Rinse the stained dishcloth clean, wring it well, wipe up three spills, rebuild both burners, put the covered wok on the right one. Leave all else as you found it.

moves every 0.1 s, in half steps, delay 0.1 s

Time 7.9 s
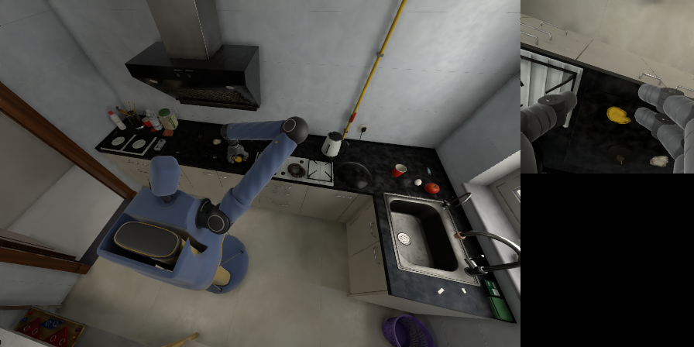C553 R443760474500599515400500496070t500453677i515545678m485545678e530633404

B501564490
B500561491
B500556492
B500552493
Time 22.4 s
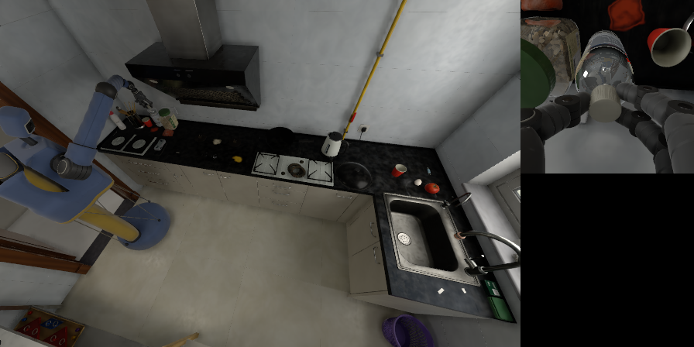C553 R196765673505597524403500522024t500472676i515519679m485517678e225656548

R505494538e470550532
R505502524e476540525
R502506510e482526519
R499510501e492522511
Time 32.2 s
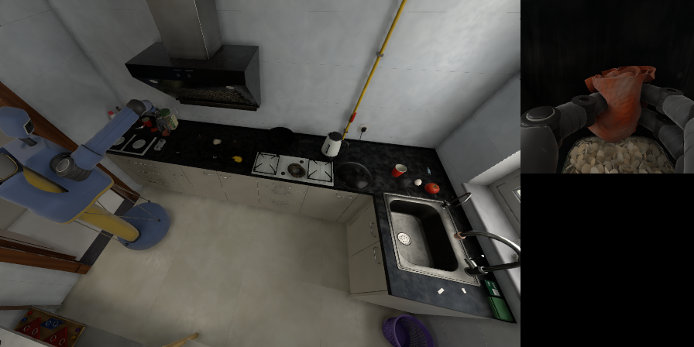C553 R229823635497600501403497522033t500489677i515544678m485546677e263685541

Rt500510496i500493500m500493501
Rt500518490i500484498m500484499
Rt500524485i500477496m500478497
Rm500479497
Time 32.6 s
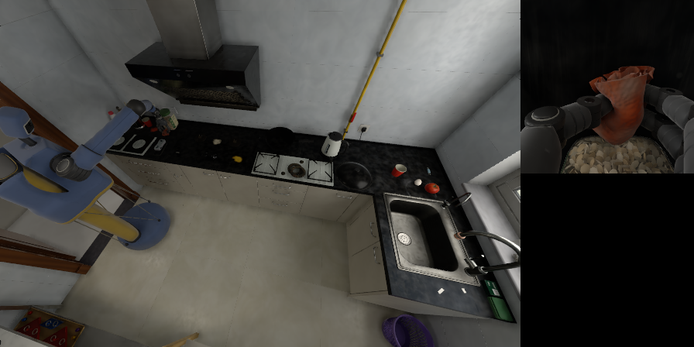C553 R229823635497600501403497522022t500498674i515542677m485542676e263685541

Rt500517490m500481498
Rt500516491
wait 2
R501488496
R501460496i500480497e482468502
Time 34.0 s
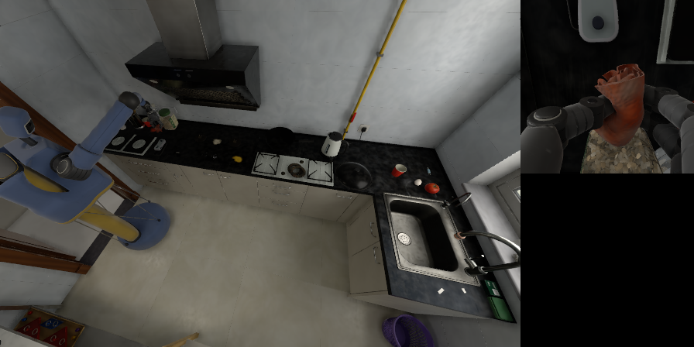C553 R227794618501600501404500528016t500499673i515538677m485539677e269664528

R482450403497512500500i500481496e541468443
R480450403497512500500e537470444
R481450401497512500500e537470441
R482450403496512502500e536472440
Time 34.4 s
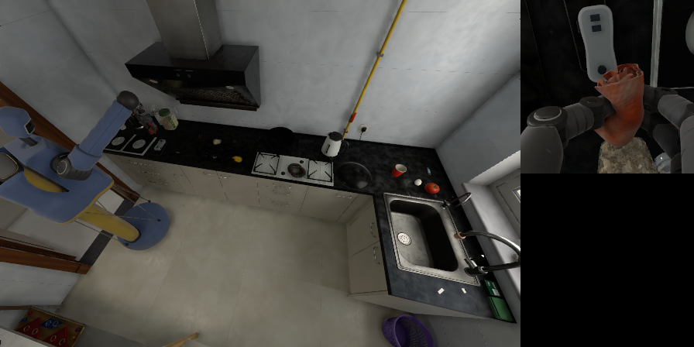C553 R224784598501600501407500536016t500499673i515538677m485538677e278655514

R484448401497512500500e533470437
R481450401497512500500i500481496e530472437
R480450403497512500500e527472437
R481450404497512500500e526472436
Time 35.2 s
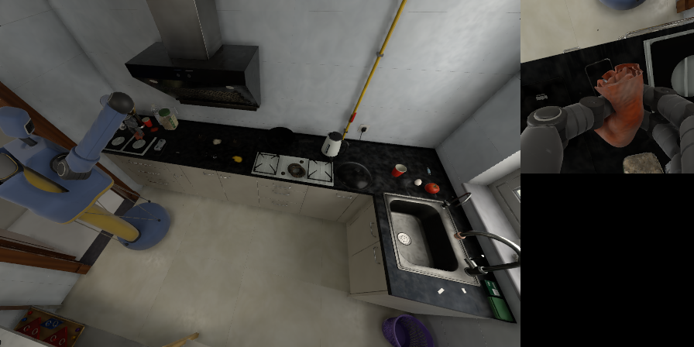C553 R218763557500600501413500550016t500500673i515537677m485538677e290641486

R491482472
hold
hold
hold
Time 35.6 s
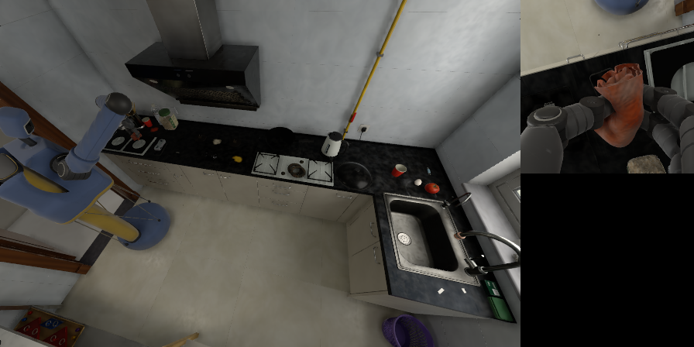C553 R217761552500600500414500551015t500500673i515537677m485538677e291639481

R497498497
hold
hold
hold
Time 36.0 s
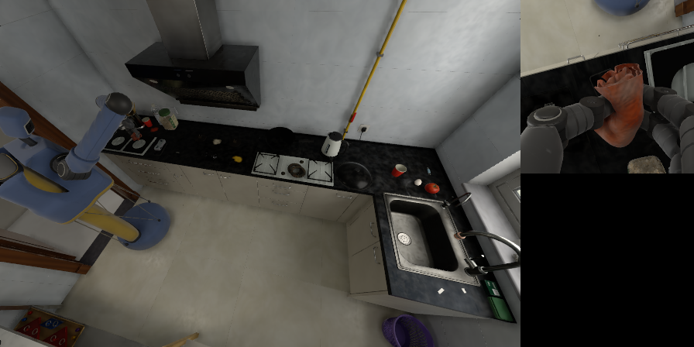C553 R217761552500600500414500551015t500500673i515537677m485538677e291639481

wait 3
B501497500
B503493500
R499498499500502500500 B504490499
B505487499
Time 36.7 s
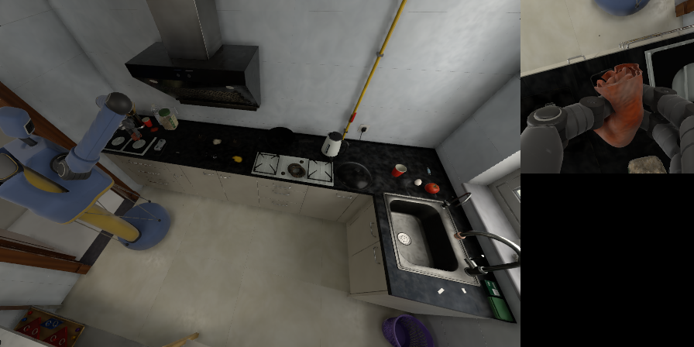C553 R218761552500600500414500551016t500500673i515537677m485538677e293639480

B506484499
B507481498
R497498500 B508478498
B509474498
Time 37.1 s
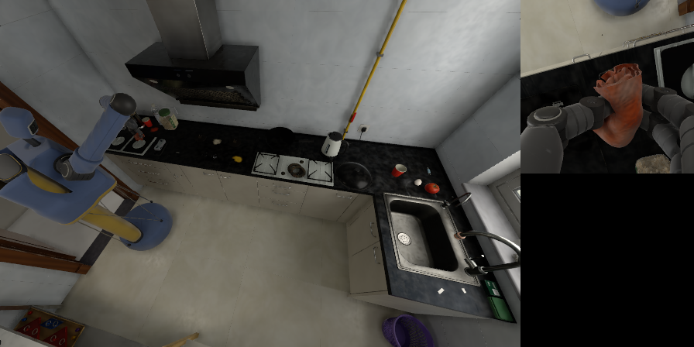C553 R225761550500600500414500552015t500500673i515537677m485538677e300639478

B511471498
B512468497
B512466497
B513463497
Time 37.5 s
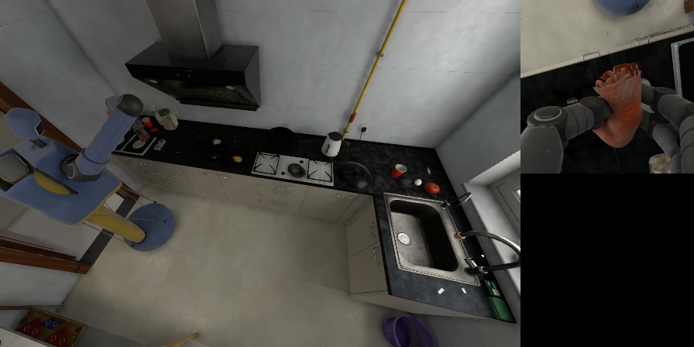C553 R239761547500600500415500552015t500500673i515537677m485538677e313639475

B515460497
B516457496
B516456496
B517453496
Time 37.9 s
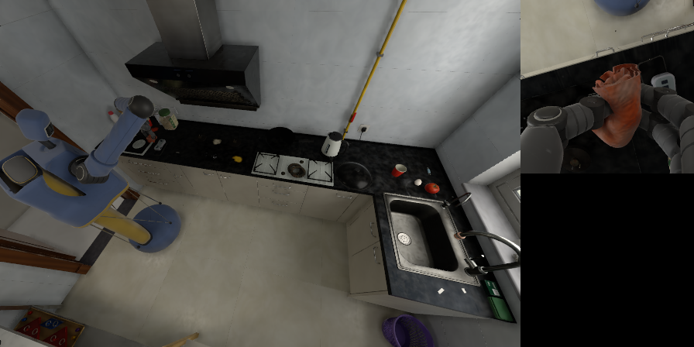C553 R257761543500600500415500553015t500500673i515537677m485538677e330639470

B518451496
B518449496
B519448496
B520446496
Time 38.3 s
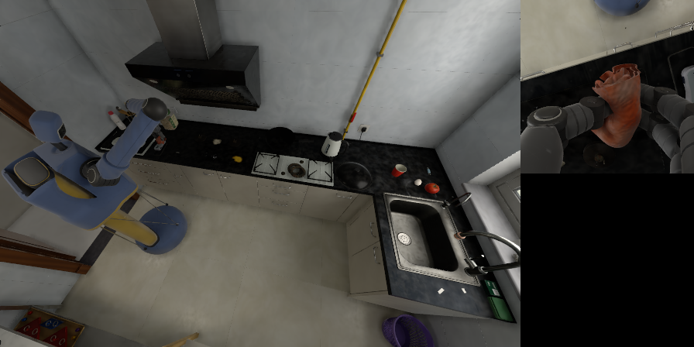C553 R280761537500600500416500554015t500500673i515537677m485538677e352639463

B521444495
Rt500519489 B521443495
B521441495
B521441495
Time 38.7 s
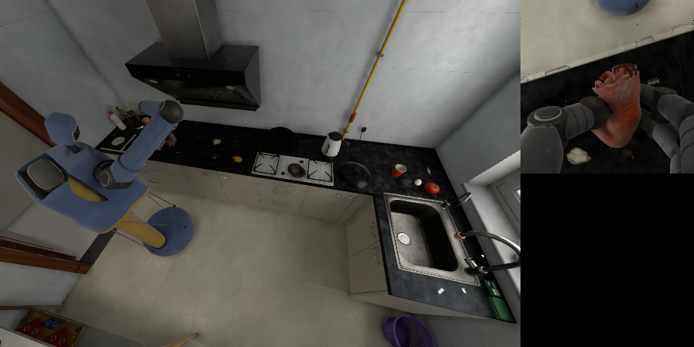C553 R305761530500600500417500555015t500500673i515537677m485538677e377639455

B522439495
B523438495
B523438495
B523438495
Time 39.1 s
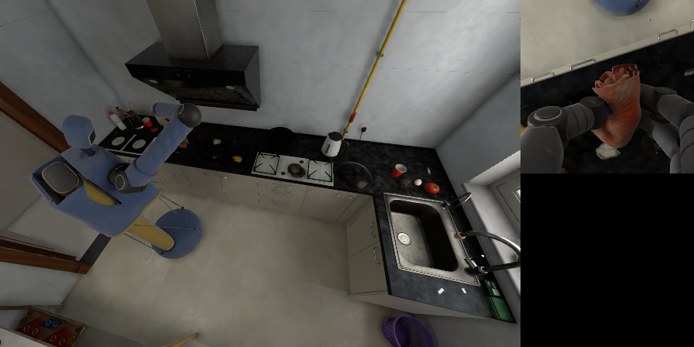C553 R333761522500600500417500556015t500500673i515537677m485538677e403639446

B522438495
B522438495
B522438495
B523438495
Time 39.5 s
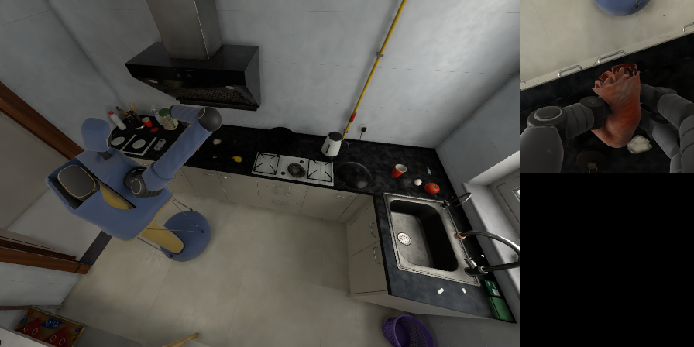C553 R362761513500600500418500558015t500500673i515537677m485538677e431639436

B523439495
B522440495
B522440495
B521442495
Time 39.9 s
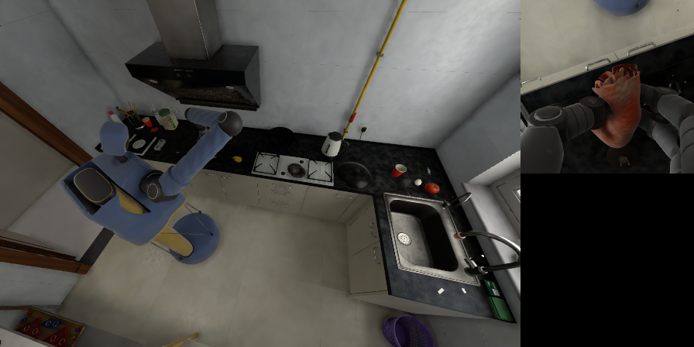C553 R390761505500600500419500559015t500500673i515537677m485538677e458639427

B520443495
B520444496
Rt500519489 B520447496
B519448496
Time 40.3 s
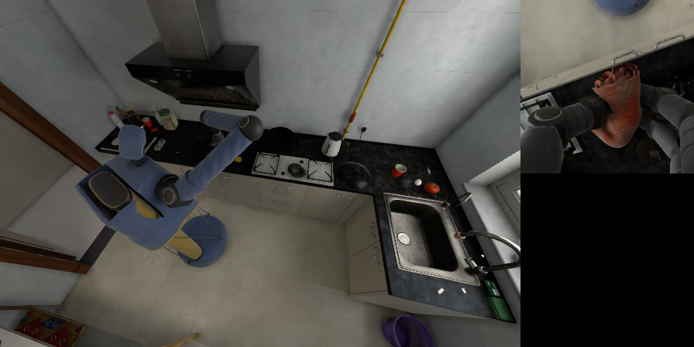C553 R416761495500600500420500560015t500500673i515537677m485538677e483639417

B518450496
B518451496
B517453496
B516456496
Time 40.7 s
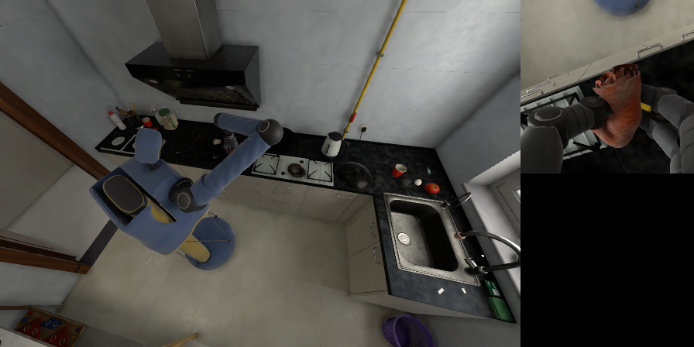C553 R439761488500600500421500561015t500500673i515537677m485538677e505639408

B515458496
B515460497
B514464497
B512467497
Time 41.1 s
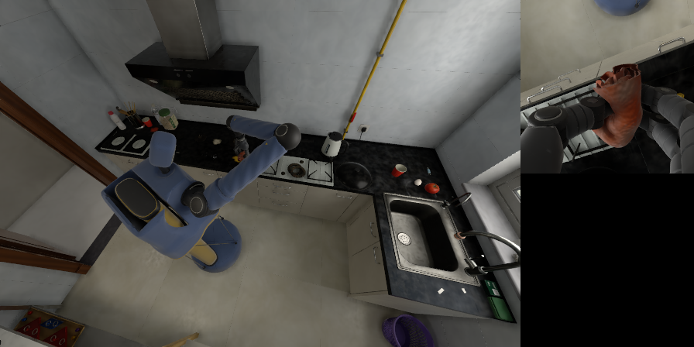C553 R459761481500600500421500562015t500500673i515537677m485538677e523639401

B511469498
B510472498
B509475498
B508478498
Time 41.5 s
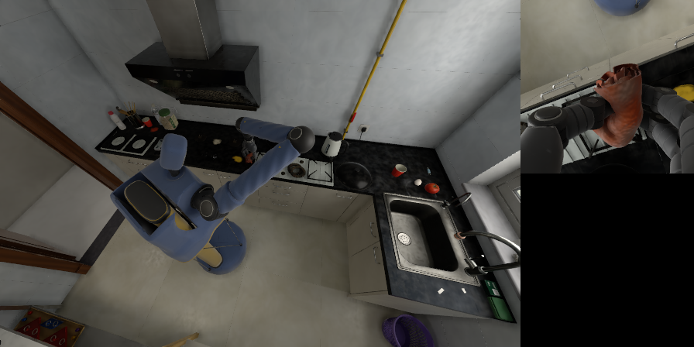C553 R473761476500600500422500562015t500500673i515537677m485538677e537639395

B507481499
B506484499
B505488499
B503491499
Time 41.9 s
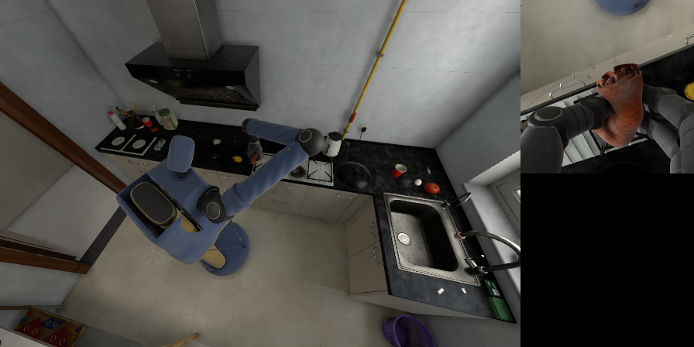C553 R482761472500600500422500563015t500500673i515537677m485538677e545639392

B502494499
hold
B502499499
B505499496
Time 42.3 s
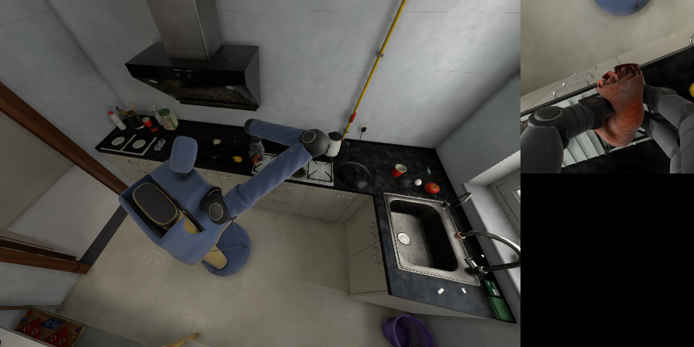C553 R484761471500600500422500563015t500500673i515537677m485538677e548639390

B509497492
B512495489
B516493486
B520492483
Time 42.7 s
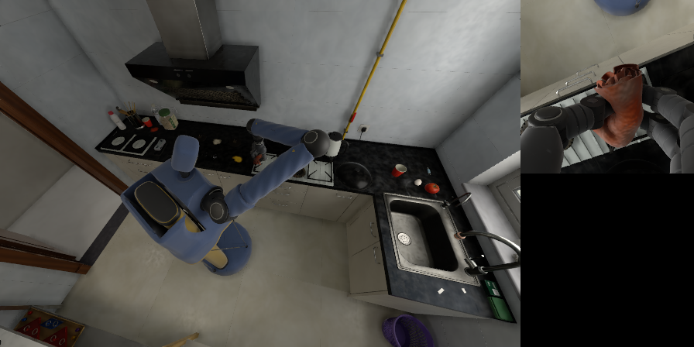C553 R489761471500600500423500564015t500500673i515537677m485538677e552639388

B523491480
Rt500519489 B527489476
B531487473
B534486471
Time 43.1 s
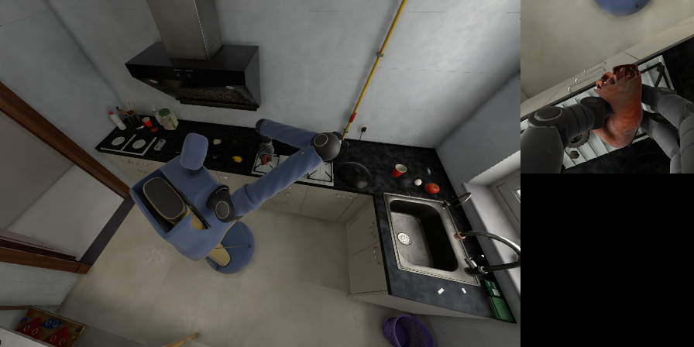C553 R504761469500600500427500569015t500500673i515537677m485538677e561639383

Ri500481496 B536485468
B539483465
Rt500519489 B542481463
B545480461
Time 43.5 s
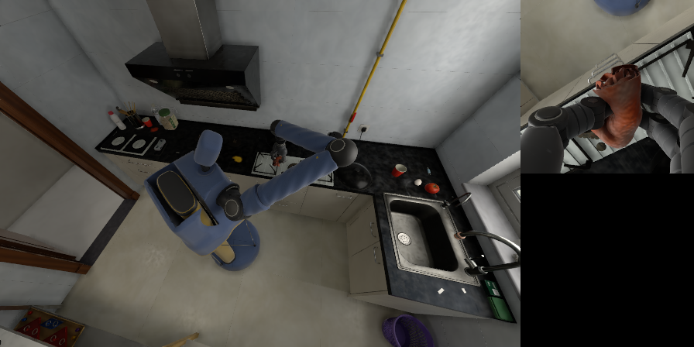C553 R527761465500600500434500575015t500500673i515537678m485538677e576639374

B548480458
B550479456
Rm500481496 B551478455
B552477454
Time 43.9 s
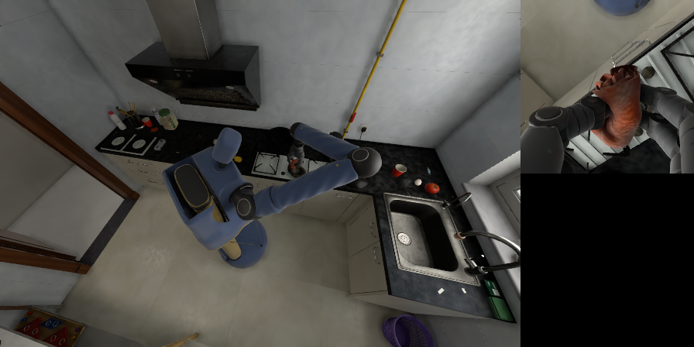C553 R557761456500600500444500583015t500500673i515537678m485538677e594639360

B554476452
B556475451
B556475450
Ri500481495 B557475450
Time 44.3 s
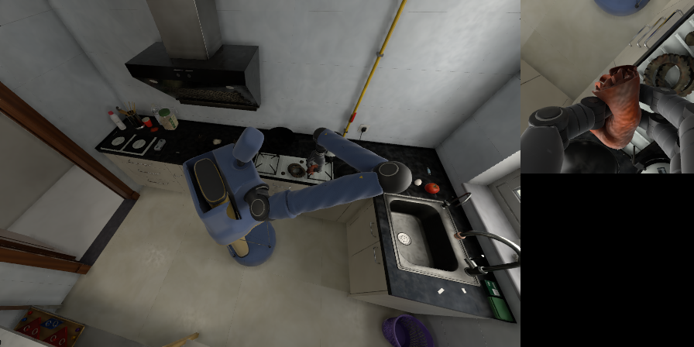C553 R589761441500600500456500590014t500500673i515537678m485538677e613639341

B558474449
B558474449
Rt500519489 B557474449
B558474448
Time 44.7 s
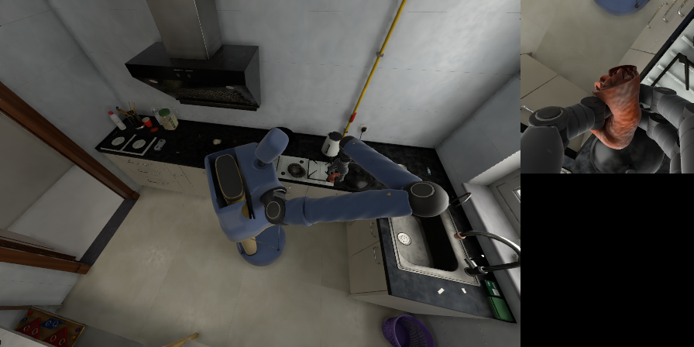C553 R621761421500600500470500595014t500500673i515537678m485538677e629639318

B557475450
B556475451
Rt500519489 B555475451
B554476452
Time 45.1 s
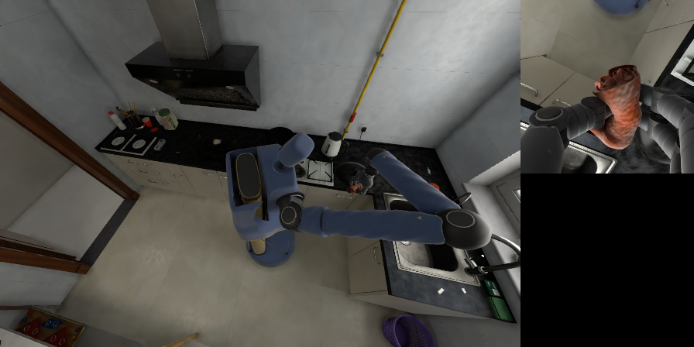C553 R649761396500600500484500599014t500501673i515537678m485538677e642639293

B552477454
B550478455
B549479456
B546480459
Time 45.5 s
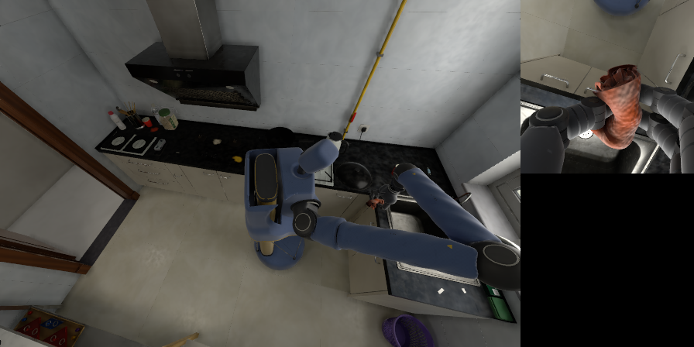C553 R672761370500600500498500600014t500501673i515537678m485538677e650639268

B544481461
B542482464
B539483466
B536484468
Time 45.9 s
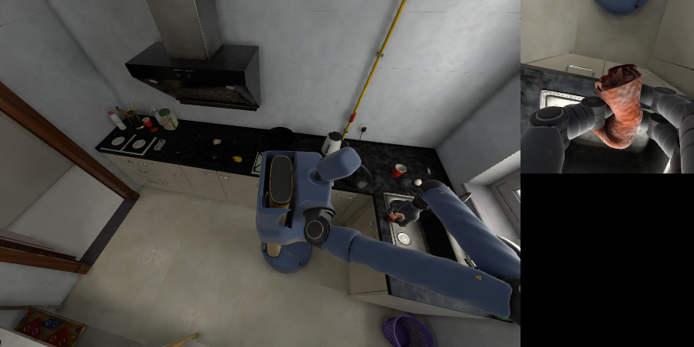C553 R688761345500600500510500600014t500501673i515537678m485538677e655639247

B533486471
B530488474
B526489477
B523491480
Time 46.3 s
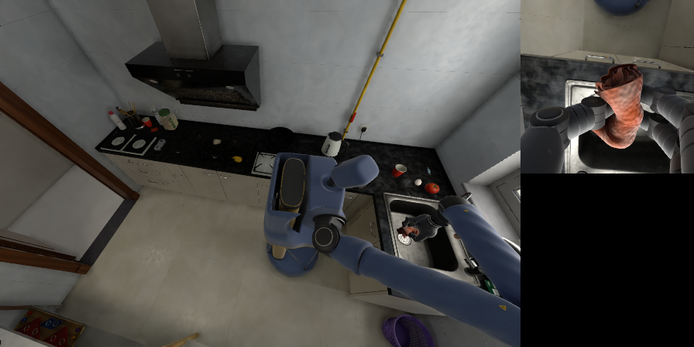C553 R698761325500600500519500598014t500501673i515537678m485538677e657639231

B519492483
B515494486
B512495490
B508497493
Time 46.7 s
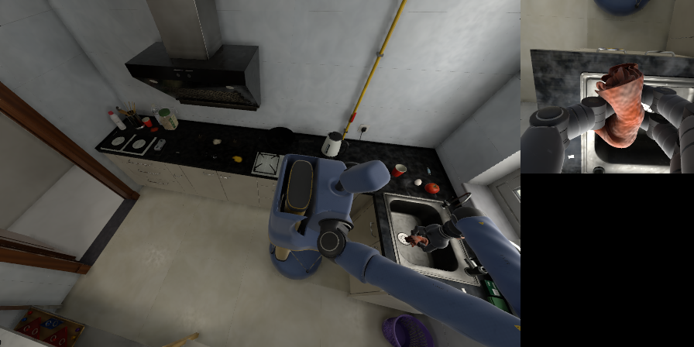C553 R703761313500600500524500597014t500501673i515537678m485538677e657639221

B504498497
hold
hold
hold
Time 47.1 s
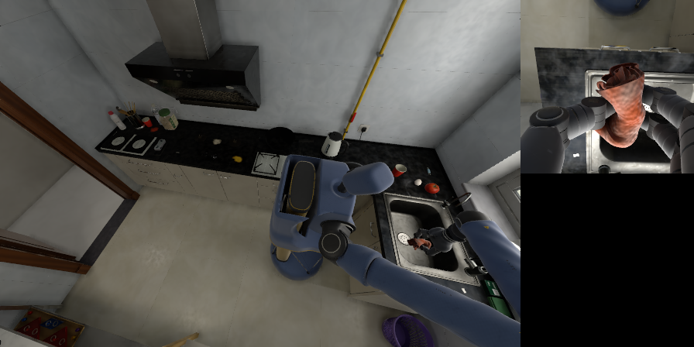C553 R704761311500600500525500597014t500501673i515537678m485538677e657639219

hold
hold
hold
hold
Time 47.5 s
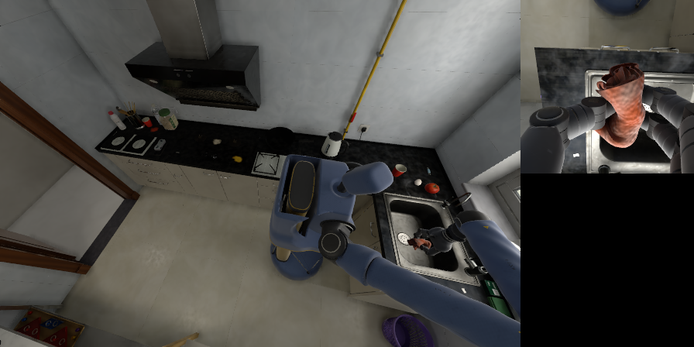C553 R704761311500600500525500597014t500501673i515537678m485538677e657639219

hold
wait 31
R513516512498502496500
R529538522498502490500
R546560530497500486500
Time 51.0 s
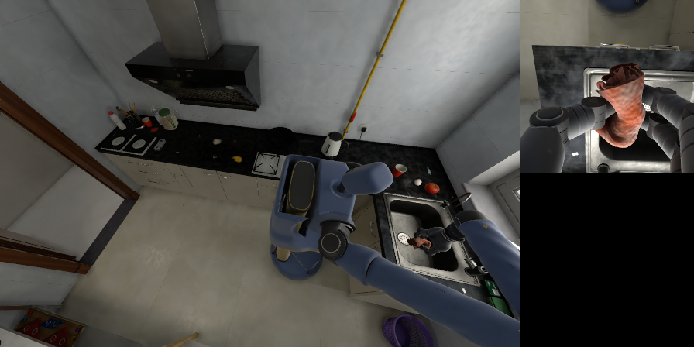C553 R706763312502600499525500597014t500501673i515537678m485538677e658639220

R557570536495500482500e563532541
R562576540494500480500e569534549
R559576540495498479500e566540550
R557576538497498477500e565546548
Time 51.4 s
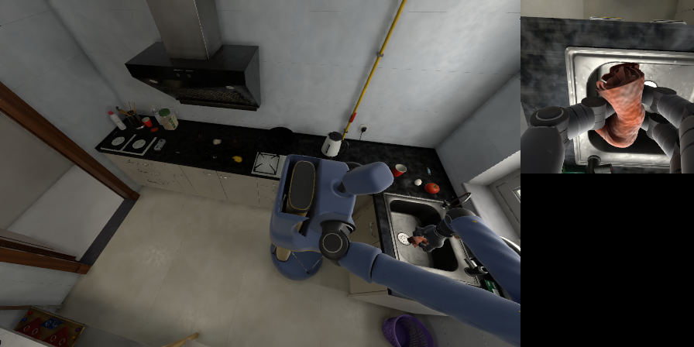C553 R719779319513599496524501597014t500501673i515537677m485538677e672646229

R559576537497500477500
R560578536495500479500
R560580536497500480500e562560554
R560582530495500482500e558562550
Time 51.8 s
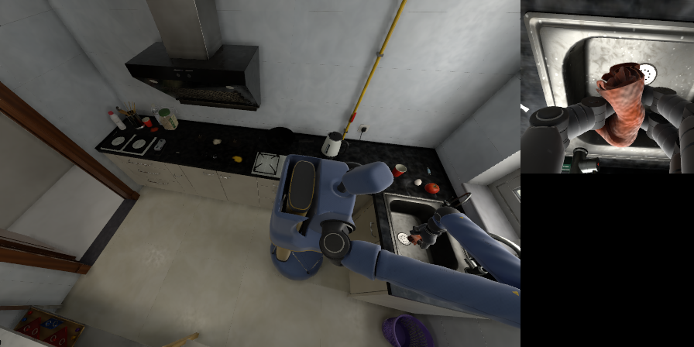C553 R732796326526596493523501597014t500501674i515537677m485537677e686656241

R560584524497500483500i500481496e552568541
R558588517498500487500e546574530
R555586512500500489500e539574520
R554590505500500492500e534578516
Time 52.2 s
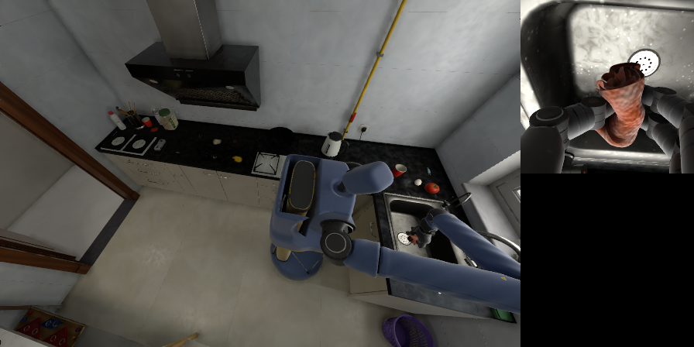C553 R745814330535593491522501597014t500501674i515537677m485537677e697669251

R551592499e530580512
R551592496e526580505
R551592493e523580505
R551592493
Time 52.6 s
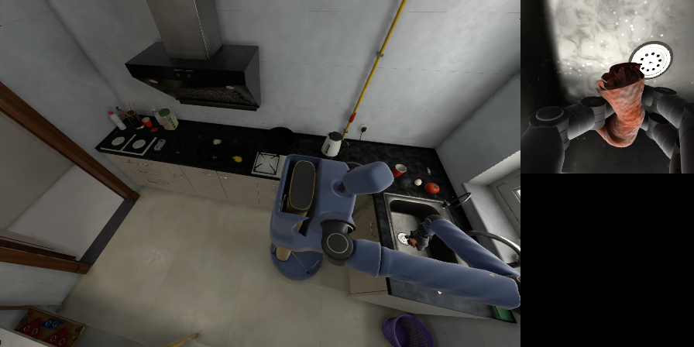C553 R756834330537593491522501598014t500501674i515537677m485537677e704685254

R551592490
R548586491e513600493
R542582493e505606483
R530576495
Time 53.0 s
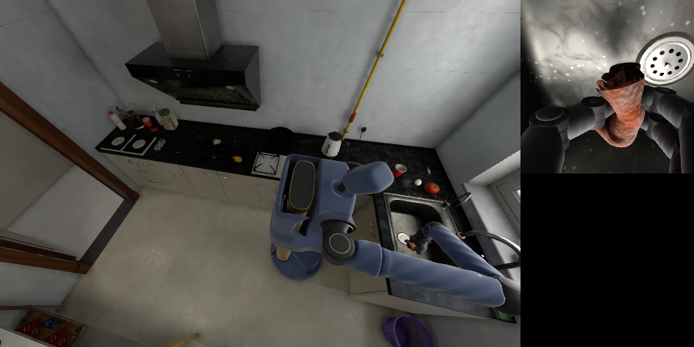C553 R766854328537593491522501598014t500501674i515537677m485537677e708702255

R518564495
R510552498e498564493
R506542500e493572482
R501524499e493550485
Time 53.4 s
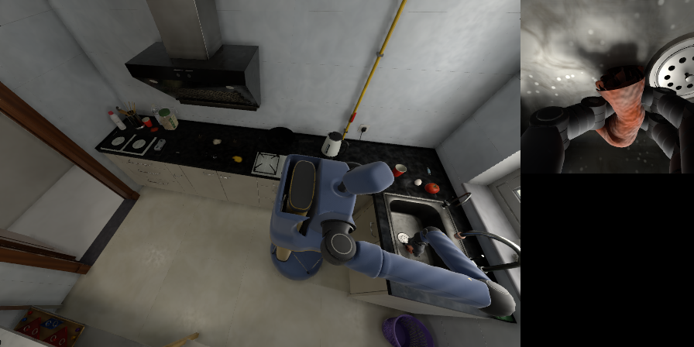C553 R770867327537593491522500598014t500501674i515537677m485537677e708718254

R500510500e497522494
Rt500519489i500481496e500514503
hold
hold
